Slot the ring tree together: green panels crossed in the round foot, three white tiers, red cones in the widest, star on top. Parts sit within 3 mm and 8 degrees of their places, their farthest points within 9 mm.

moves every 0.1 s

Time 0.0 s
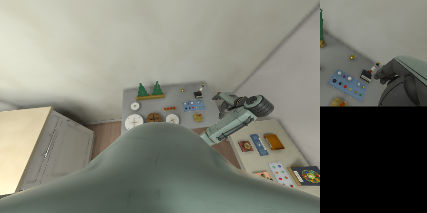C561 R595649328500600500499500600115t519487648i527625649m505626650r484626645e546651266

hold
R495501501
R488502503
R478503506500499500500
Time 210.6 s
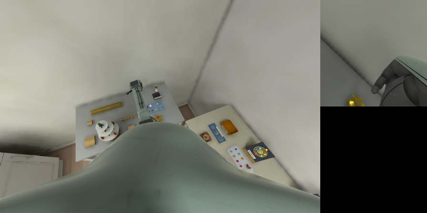C561 R453708407519598507467499594023t519527649i520586650m508553590r486548579e485648293

R503506512499510499500
R501502506500505499500
hold
hold
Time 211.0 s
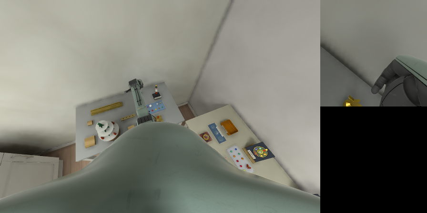C561 R454709409520598505473500596023t519527649i520586650m508553590r486548579e483645297

hold
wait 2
R499500500
hold
R499500500
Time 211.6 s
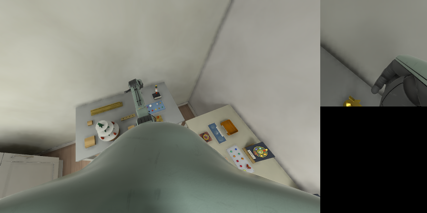C561 R453709409520598506473500596023t519527649i520586650m508553590r486548579e483645297

hold
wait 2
R499506499t500506500i500497500
R497512499500499500500t500508500i500495500
R495518498t500507500
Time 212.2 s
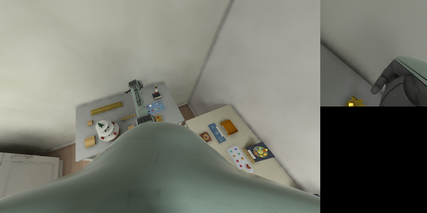C561 R453712409520598506472500596017t519531649i520583650m508552590r486548579e482645297

R494520498t500506500i500495500
R495518498t500505500i500495500
R497512499t500505500i500495500
Rt500505500i501495500
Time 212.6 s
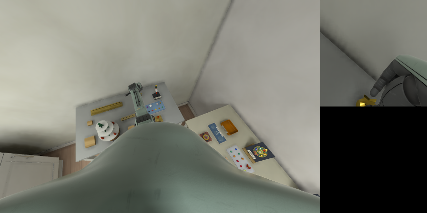C561 R451719408521598506472500596008t519538649i520578650m508552590r486548579e481644298

R499501500t500506500i501495500
Rt500506499i501495500
Rt500506499i500495500
Rt500505500i500495500
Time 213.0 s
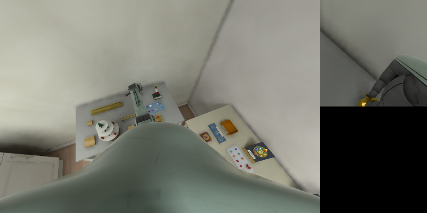C561 R450719408520598506472500596000t519545649i521571650m508552590r486548579e481644299

Ri500495500
Rt500499500i500498500
Rt501505498i501494498m500500499r500500499
Rt501511496i502489496m500500496r500500497
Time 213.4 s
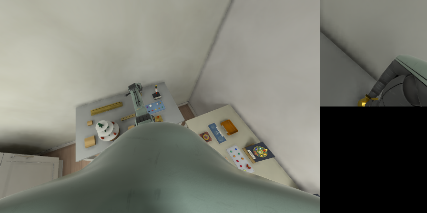C561 R450719408520598506472500596000t519546649i521569651m508552590r486548579e481644299

Rt502516494i503486494r500500496
R500499500i502487495m500500496
R500495500i502486495m500500496r500500497
R500490500m500500496r500500497
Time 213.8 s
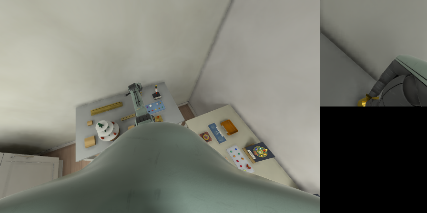C561 R451719408520598506472500596000t519548648i522568650m508553584r486548575e481644298

R500484500m500500496r500501497
R500481499500499500500m500500496r500501497
R498488496500498500500
R495496491500496500500m500500497r500501497
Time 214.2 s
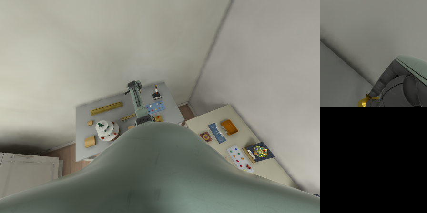C561 R450712408520598506471500596000t519548648i522568650m508553579r486549571e482645296

R489495482499493500500
R484490475500489500500m500501497r500501497
R479485467500486501500
R476481460499483501500
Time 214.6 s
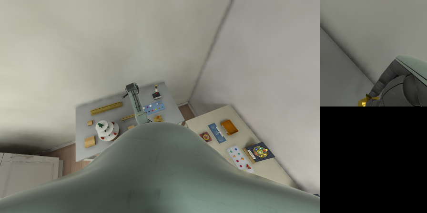C561 R443708397518598509456500590000t519548648i522568650m508554576r486551568e483651287

R475478458499482500500
R475477458499481500500
R474477459499481501500
R474477459499482501500
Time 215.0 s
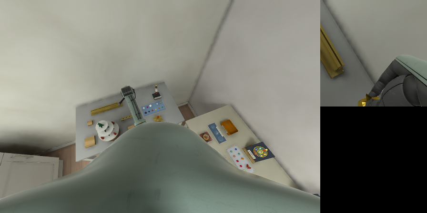C561 R434699381515598514435499576000t519548648i522568650m508554576r486551567e485656276

R475477458499482501500
R475477458499481501500
R475476459499481501500
R475476459498481500500
